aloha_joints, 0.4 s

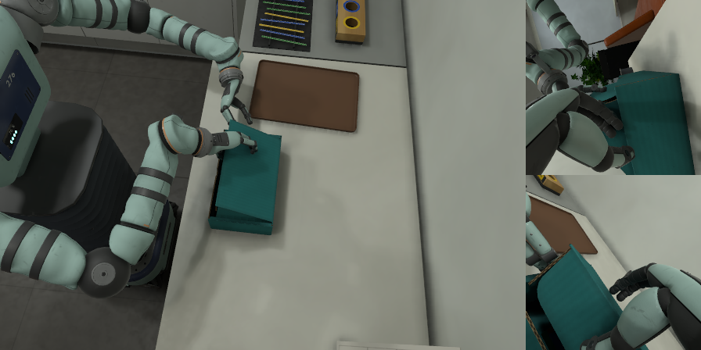R joints 70 27 -61 101 48 -88 91, 544 45 123, 23 9 -97, 91 32 25, 63, tips 14 1 104, 17 76 106, 3 77 105. L joints 33 45 -25 86 140 -59 -119, 551 153 84, 69 -55 -48, 45 84 -31, 22, tips 13 -22 104, 17 -57 105, 3 -56 106. Torso joints 230. Base. Camera 627 -388 941, -2 42 -91, 99 10 3
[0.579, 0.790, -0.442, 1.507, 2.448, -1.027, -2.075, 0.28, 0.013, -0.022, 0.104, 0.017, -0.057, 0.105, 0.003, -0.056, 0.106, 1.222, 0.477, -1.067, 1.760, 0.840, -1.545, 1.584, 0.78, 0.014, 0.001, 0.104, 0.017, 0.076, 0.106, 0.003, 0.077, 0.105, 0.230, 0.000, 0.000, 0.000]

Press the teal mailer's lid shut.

[0.580, 0.790, -0.448, 1.500, 2.442, -1.031, -2.076, 0.26, 0.013, -0.022, 0.104, 0.019, -0.054, 0.105, 0.003, -0.057, 0.106, 1.191, 0.488, -1.111, 1.786, 0.721, -1.495, 1.615, 0.59, 0.010, 0.007, 0.104, 0.018, 0.076, 0.106, 0.003, 0.077, 0.105, 0.229, 0.000, 0.000, 0.000]
